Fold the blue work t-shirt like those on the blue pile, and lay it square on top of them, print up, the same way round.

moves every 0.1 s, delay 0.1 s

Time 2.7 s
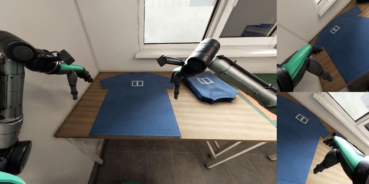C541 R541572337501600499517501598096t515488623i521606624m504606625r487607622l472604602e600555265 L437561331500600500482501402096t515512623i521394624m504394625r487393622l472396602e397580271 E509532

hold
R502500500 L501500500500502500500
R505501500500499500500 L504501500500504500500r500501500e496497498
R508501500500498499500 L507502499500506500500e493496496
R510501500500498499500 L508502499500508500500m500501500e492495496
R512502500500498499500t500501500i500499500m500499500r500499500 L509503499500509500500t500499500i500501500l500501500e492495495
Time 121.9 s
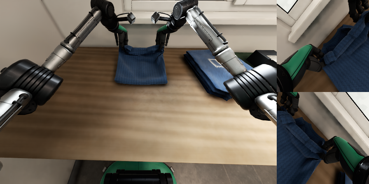C553 R531570382500600499478501598005t517541623i522561626m504560625r487554622l473555609e574547287 L479569385500600499470500405003t517457622i522439625m504439625r488444622l473443609e429545293 E500536

R500514508 L500513508
R500512506i498480492 L500512507
R500510505t501526487 L500510505
R501508504 L500508503
R500505502 L500505502
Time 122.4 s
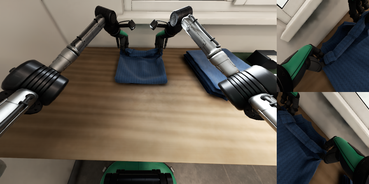C553 R531577386500600500478500598005t517541623i520561626m504560625r487554622l473555609e571548288 L479575389500600500470500405003t517457622i522439625m504439625r488444622l473443609e433546293 E500536

hold
hold
hold
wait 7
R501500503501500501500 L500500503501500500500
R501501506502500501500 L501501505502500500500
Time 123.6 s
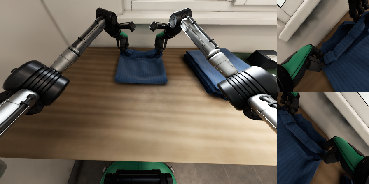C553 R531578386500600500478500598005t517541623i520561626m504560625r487554622l473555609e571549288 L479576389500600500470500405003t517457622i522439625m504439625r488444622l473443609e433546293 E500536

R501502508503500501500 L501502506503500500500
R500502508 L501501506503500499500m500508497
R501501507503500500500 L501501506503500499500
R500500505503500500500t502523489i500481493m500492497 L501500506t501479490
R501500504t501518493i500484495m500494498 L500500504502500500500t501481491i498515494m500507497r500501500
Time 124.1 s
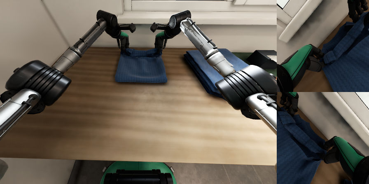C553 R531579390499600504478496597005t517541623i520561626m504560625r487554622l473555609e569548288 L480577393502600504470505405003t517457622i522439625m504440625r488444622l473443609e435546293 E500536

R500500504501500501500t500516494i500485495 L500499504t501482492i499515495
R500499504501500501500t500511496i500488496m500496498r500501500l500501500 L499500503t500488495i499512496m500505498r500500499l499499500
R500500503t499501499i500494498m500498499r500504500l500505500 L500500503501500499500t499501500i500505498m500501499r500496500l499495500
R500499503502500500500t498493501i500500499m500501500r500507499l500506500 L500499503t498509502i499500500m500499500r500494500l500494500
R500499502i500499499m500501500l500506500 L500499502502500500500t498511502i500499500m501498500r500494500l500494500
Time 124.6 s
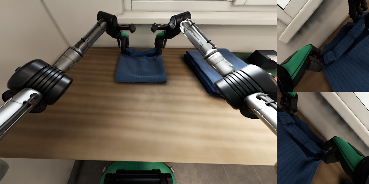C553 R531579392498600506478494597007t517538624i521561626m504560625r487556622l473558609e568548288 L480577395502600506470506405005t516460622i521439625m504439625r488442622l472440609e436546293 E500536

R500500502t498490501i500504499m500504500r500507500l500507500 L500499502t499512502i500496500m501496500r500494500l500494500
R500500502501501500500t498494500i501502499m500502500r500503500l500504500 L500500502501500500500m500497500l500497500
R500499502t499491500i501506500m500505500r500506500l500506500 L500499502501500499500i500495500m500496500r500495500l500495500
R500499502501500501500t500498500i500502500m500502500r500502500l500502500 L500499502i500497500r500497500l500497500
R500499502501500501500t501496500i500505500m500505500r500506500l500506500 L500499502501500500500t500503499i500496500m500496500r500495500l500495500
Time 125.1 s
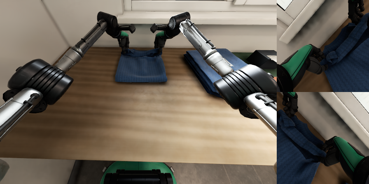C553 R532579394499600508479492597023t514527625i521565625m504565625r487565621l473567609e568548288 L480577396503600508470509405023t515473625i521434625m504435625r488434622l473433610e436545293 E500536

R500500503t501500500i500502500m500503500r500503500l500503500 L500499503501500500500t500502500i500498500m500498500r500498500l500498500
R501500503501500500500t500496500i500505500m500506500r500506500l500506500 L500499503t500504500i500496500m500495500r500495500l500495500
R500499503502500500500t500499500i500502500m500502500r500502500l500502500 L500500504502500500500m500497500r500498500l500497500
R500499504503500500500t500495500i500505500m500505500r500505500l500505500 L500499504503500499500t500504500i500495500m500495500r500495500l500495500
R501499505503500501500t500498500i500502500m500501500r500502500l500502500 L500499505503500499500t500502500i500498500m500498500r500498500l500498500
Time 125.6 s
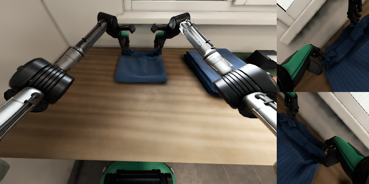C553 R531579395498599510479489597031t515524625i521570625m504570625r487571621l473572609e567548289 L480577398503599510470511405032t515477624i521430625m504429625r487429622l473427610e438545294 E500536

R501498506503500501500t500495500i500505500m500505500r500505500l500505500 L500498506503500499500t500504500i500496500m500496500r500496500l500496500
R501498507503500501500t500498500i500502500m500502500r500502500l500502500 L500498507503500499500i500498500m500498500r500498500l500498500
R500497508504500501500t500495500i500504500m500505500r500504500l500504500 L500497507504500499500t500505500i500496500m500496500r500496500l500496500
R500496507504500501500t500498500i500502500m500501500r500501500l500502500 L500496507503500499500t500502500i500498500m500498500r500498500l500498500
R500495506504500500500t500495500i500504500m500504500r500504500l500504500 L500496506503500499500t500504500i500496500m500496500r500496500l500496500
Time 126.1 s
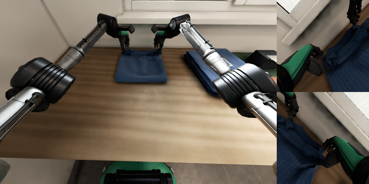C553 R532578399496599516479484596042t515519625i521575625m504576625r487576621l473578609e566548289 L480576401505599516470517406042t515482624i521425625m504425625r487424622l473422610e438545294 E500536

R500495505503500500500t500498500i500502500m500501500r500502500l500502500 L500495505503500499500t500502500i500498500m500498500r500498500l500498500
R500495503t500496500i500504500m500504500r500504500l500504500 L500495503t500504500i500496500m500496500r500496500l500496500
R500494500t500498500i500502500m500502500r500502500l500502500 L500494501i500498500m500498500r500498500l500498500
R500492498499500500500t500496500i500504500m500504500r500504500l500504500 L500492498t500504500i500497500m500497500r500497500l500497500
R500490497498500500500t500498500i500502500m500502500r500502500l500501500 L500490497498500501500
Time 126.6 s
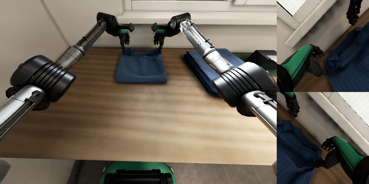C553 R532576401496598519479481596050t515514625i521579625m504579625r487580621l472582609e566547289 L481574403506598518471519406050t514486624i521420625m504420625r487420622l473417610e440543294 E500536

R499488495498500500500t500497500i500503500m500503500r500503500l500503500 L500488495t501503500i500497500m500497500r500497500l500497500
R499487493498500499500 L500486494497500501500
R500484492497500499500t500497500i500503500m500503500r500503500l500503500e505491501 L499485492497500501500t500503500i500497500m500497500r500497500l500497500
R499482491497500499500 L500482491497500501500t500502500l500499500
R499481489497500500500t500497500i500503500m500503500r500503500 L499481489t500503500i500497500m500497500r500497500l500498500e489493501
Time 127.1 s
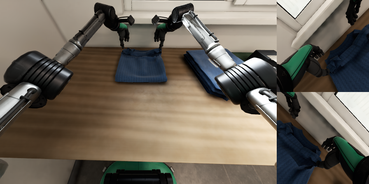C553 R532569398497599515479485597058t515511625i521583625m504583625r487584621l472586609e567544290 L480568400504599514470515406058t515490624i521417625m504417625r487416622l473413610e439541294 E500536

R499480487497500500500l500502500 L499480488497500500500e489493500
R499478486497500499500t501497500i500503500m500503500r500503500l501501500 L499479486497500500500t500503500i500497500m500497500r500497500l500497499e490494500
R499480486 L500481486497500500500
R499486491l500502500 L499485491
R500494495499500500500t500499500
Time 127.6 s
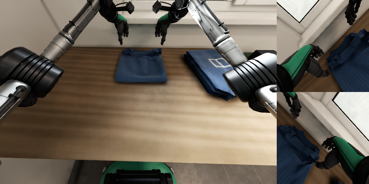C553 R531559391498599511479489597065t515507625i521587625m504587625r487587621l473588609e571541289 L480558394504599511470511405065t515493625i521413625m504413625r487413622l473413610e433538294 E500536

hold
L500500500l499497499
hold
hold
hold
R499500494 L500500493499500501500
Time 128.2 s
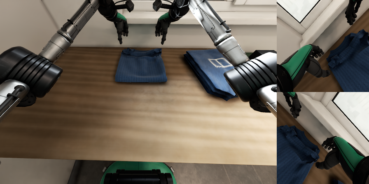C553 R531559391498599510479490597066t515507625i522587625m504587625r487587621l472590609e570541289 L480557394504599510470511405065t515493625i521413625m504413625r487413622l473413610e433538294 E500536

R499500487499500500500t500499500m500501500r501501500 L500500487t500501500i500499500m500499500r500499500
R499500480 L500500480499500500500
R500498476499500500500i500501500 L499499476499500500500
R499499472498500499500 L499499472498500500500
R499499470t500499500m500501500r500501500l500501500 L499500470497500500500t500501500i500499500m500499500r500499500l499496499
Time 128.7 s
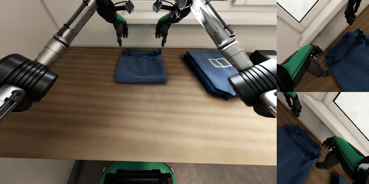C553 R530559384498600509479490597067t515506625i522587625m504588625r488588621l472590609e576545287 L479557387503600509470510405067t515494625i521412625m504412625r487412622l473413610e427542293 E500536

R498500469497499500500 L499500469497500500500
R499499468497499500500t500499500i499501500 L499499468497500501500t500501500
R498500467497500499500 L499499466497500501500
R498500466497500499500t500499500i500501500m500501500r500501500e516504491 L499500466t500501500i500499500m500499500r500499500l500499500
R498500467i500501500 L499500467497501500500
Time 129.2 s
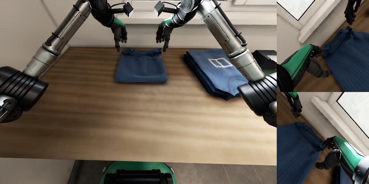C553 R529559369499600506479494597069t515505625i521588625m504589625r488589621l472590609e584549282 L478557371502600506470506405069t515495625i521411625m504411625r487411622l472409609e418548289 E500536

R499501469497500500500l500502499 L499501469t500501500e485504492
R499504470 L499503470497500500500
R499507471 L499507471
R499511473 L499511472
R499513475499500499500t500499500i500501500m500501500r500501500 L500513475t500501500i500499500m500499500r500499500l500498499
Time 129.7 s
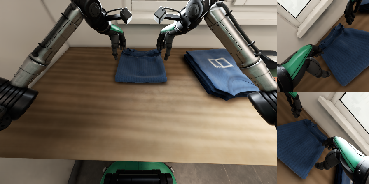C553 R528561353499600503479496598070t515505625i521589625m504589625r488590621l473589609e591553277 L477559355501600503470503405070t515496625i521411625m504411625r487410622l473410609e410552285 E500536

R499514478498500499500 L499514478498500501500
R499515480 L499514480
R499514483 L500514482
R499513485 L500513485
R499511488499500500500 L500511488
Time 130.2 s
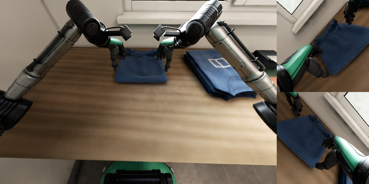C553 R528568342500600502479498598071t515504625i521590625m504590625r488591621l473589609e595557272 L476566344500600502470502405072t515496625i521410625m504410625r487409622l473411609e404557279 E500536

R499509491 L500509491499501500500
R500505495 L500506494
hold
R500500499
hold
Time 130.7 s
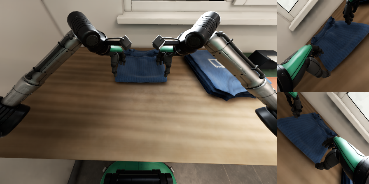C553 R527572338500600501479499598071t515504625i521590625m504590625r488591621l473589609e597559269 L476570340500600501470501405072t515496625i521410625m504410625r487409622l473411609e402559277 E500536

L500499500
R500500500t500501500i500498500m500499500r500499500l499503499 L500500500t500498500i500502500m500501500r500501500l499498499
R500501500t500506500i500496500m500498500 L500502499t500493500i500504500m500502500
R500503499t500503500i500497500m500497500r500497500l499501500 L500504499501499500500t500499500i500501500m500501500r500503500l499499500
R501505498t500507500i500495500 L500505498t500493500i500505500m500503500
R501507497501501500500t500500499i500497500l500499500 L500506498t500499500i500503500l499499500
R501507498t500503500m500499500r500497500l500498500 L500507497500499500500t500496500m500501500r500503500l500502500
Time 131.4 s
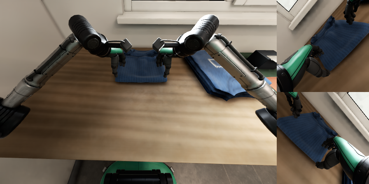C553 R527573338500600501479499598062t515509625i521585625m504587625r488588621l472589609e597559269 L476572340500600502470502404063t515491625i521414625m504412625r487412622l473411609e402560276 E500536

R500507498501501500500t500511499i500493500m500495499r500494500l500495500 L500508497501499499500t501488499i500507500m500504500r500506500l500505500
R500507498501501500500t500503500i500498500m500495500r500495500l500497500 L500508497501499499500t500498500i500503500m500505500r500504500l500502500
R500508497t500502500i500497500m500495500r500495500l500496500 L500507498501499500500t500498500i500504500r500505500l500503500
R501507497501501500500t500501500i500498500m501500500 L500506498m500505500l500503500
R501505498t500509499i500495500m500499500r500497500l500497500 L501506498500499500500t500494499i500503500m501500500r500504500l500504500
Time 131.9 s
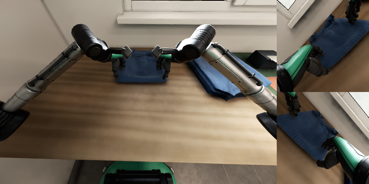C553 R527577337500600503481497598053t515514624i521581625m504582625r488582621l472583609e598561267 L476575339501600503472503404052t515486625i521420625m504418625r487418622l473416610e401562275 E500536

R500504498500501500500t500501500i500498500m500498500l500499500 L500505498t500499500i500502500m500502500r500502500l499500500
R500503499t500503500i500498500l500499500 L500503498t500496500i500503500l500501500
Rt500496500i500501500m500497500 Lt500502500i499500500m500503500r500501500
Rt500497500 L500500500i500499500m500502500
Li500499500
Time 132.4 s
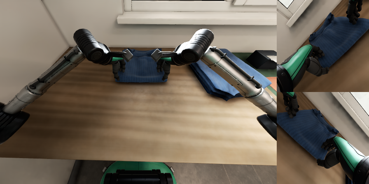C553 R528579336500600503482497598046t515517624i521577625m504580625r488580622l472581609e599562266 L476577338501600503473503404047t515483624i521422625m504421625r487421622l473419610e400563274 E500536

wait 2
R500502500 L500502499
R500504500 L500504499
R500507499e503500498 L500507500
R500508499e503500497 L500508500e497500498
R500510500e503502496 L500510500
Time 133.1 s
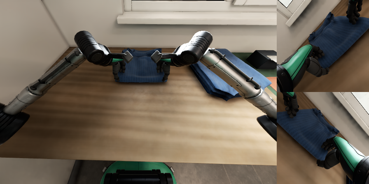C553 R528581336500600503482497598048t515515624i521578625m504579625r488580622l472581609e599562265 L476579338501600503473503404048t515484624i521422625m504421625r487421622l473419610e400563273 E500536

R500511500 L500509499501500500500
R500511500 L500511499
R500511500 L500511499
R500510500 L500510500
R500510500 L500509500
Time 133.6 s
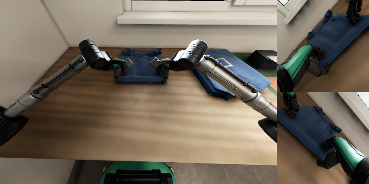C553 R528586336500600503482497598048t515515624i521578625m504579625r488579621l472581609e600563264 L476584338501600504473504404048t515484624i521422625m504421625r487421622l473419610e399564272 E500536

R500508500 L500508500
R500508500 L500509499
Rm500500501
R500506500499500500500 Lm500500501
hold
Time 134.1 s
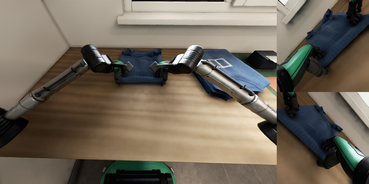C553 R528588337499600504482496598048t515515624i521578625m504578624r488579621l472581609e600564263 L476586339502600505473506404048t515484624i521422625m504421625r487421622l473419610e399565271 E500536

hold
Ri501501500
Rt500501500i501500500m500501501r500497500l500498500 L500507500497500501500t500499500r500501500l500501500
R500506501497500500500m500500501r500499500l500499500 L500507501496500501500t500500501m500501501
R500506501496500500500i500501500m500501501r500498500l500498500 L500507501495500501500t500500501m500500501
R500506501495500499500t500504500i500498500m500500501r500496500l500495500 L500507501494500501500t500495499i500502500m500501500r500505500l499505500
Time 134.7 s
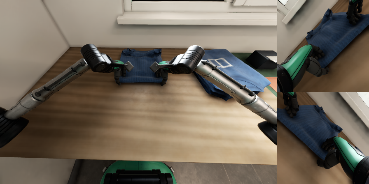C553 R528588337499600504482496598047t515516624i521577625m504578624r488578622l472580609e600564263 L476586339501600505473505404047t515484625i521423625m504422625r487422622l473420610e399565272 E500536

R500506501495500499500t500502500m500498501r500498500l500498500 L500507501t500497500m500502501r500502500l499501500
R500506502t500504500i500498500m500499501r500496500l500496500 L500507501496500501500t500495499m500501500r500505500l500505500
Rt501513498i500493499m500497500r500497500l500497500 Lt500489498i500506500m500503500
R501507500497500500500t500501500i500500501m500501501r500499500l500499500 Lt500499500i500500501m500500501r500501500l500502500
Rt500507499i500496500m500498501r500497500l500498500 L500507500497500501500t500494499i500503500m500502500r500502500l500502500
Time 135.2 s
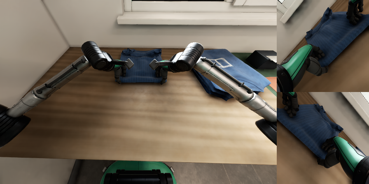C553 R527588337500600502482498598036t516524623i521574625m504576624r488573622l472575609e599564265 L476586340501600502473502404037t515476623i521425625m504424624r487427622l473425610e400565273 E500536

R500506500t501511498i500491499m500496500l500497500 Lt500504501i500502500m500501501r500499500l500499500
R500507501t502521494i499487497m500493499 L500508501t500501501i500504500m500504501r500502500l500502500
R500507501t502522493i499485497m500492499r499497500l500497500
R500506501t501517494i500487497m500492499r499496500l500497500 L499508501t500498500i500504500m500504500r500504500l500504500
R500506501t500509497m500493500r500496500l500496500 L499508501i500504500m500504500
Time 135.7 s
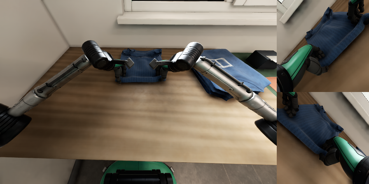C553 R527588338499600501482499598011t517542619i520565623m504571623r488569621l472571609e599564265 L477586340501600502473502404036t515478625i521427625m504426625r487429622l473427610e401565273 E500536

R500506501t500506498i500491498m500494500r500496500l500496500 L500508501t500496500r500504500l500504500
R500506501t500505499i500492499r500497500l500496500 L500508501i500504501m500504501
R500506501t500508498i499491499m500494500r500497500 Lt500496500m500504501r500504500l500504500
R500506501i500491498r500497500l500497500 L500508501t500496500i500504501
R500506501t500511496i500489497m500493500r500497500l500497500 Lt500494500i500506500m500505500r500504500l500504500
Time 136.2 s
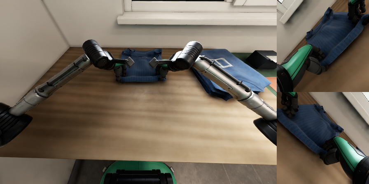C553 R527588339500600501482499598006t518543620i521562624m504566623r487564621l472566609e598564265 L477585341501600501473502404029t515475625i521431626m504430625r487434622l473432610e401565274 E500536

R500507502t500512495r500496500l500497500 L500509501i500507500m500505500
Rt500514494i499488496m501493499l500497500 L500509501t499494499i500508499m500505500r500504500l500504500
R500507502t500516493i499487496m501493498r500497500 Lt499495499i500502499m500505500
L500509500t499495500m500505500r500504500l500504500
Rt501517492i500486495m500493498l501499500 Lm500505500
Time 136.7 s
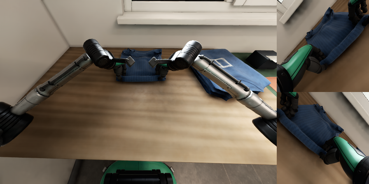C553 R527588340500600501482499598004t518543620i520561624m504562624r487560622l472562609e598564266 L477585342501600501473501404019t515469624i521435625m504435625r487439622l473437610e402565274 E500536

R500507501i500486495r500498500l501499500 L500508500t500498499i500502500m500501500
Rt501518492l500498500 Lt501488496i500508499m501504499r500502500l500502500
Ri499485495 Lt502477491i500514497m501507498
Lt503470487i499517494m501510497
Rm500493499
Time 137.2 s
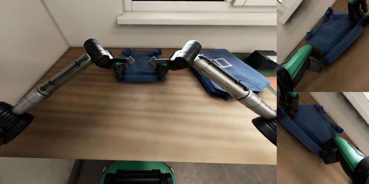C553 R527588340500600501482499598003t518543621i521561625m504562624r487559622l472560609e597564266 L477585342500600501473501404006t517460623i521439625m504439624r487442622l473440610e402565274 E500536

R501507501t501519491r500498500 L500508500i499515494r500502500l500501500
Ri500484494m501493498l500499500 Li500514495
Rm501493498 L499508501
R501507501 Li499515495m500507498l500501500
Lt502478489r500502499
R500507501 Lm500508497
Lt502477489i500515494l500501500
hold
Lr501502500
Li499515494
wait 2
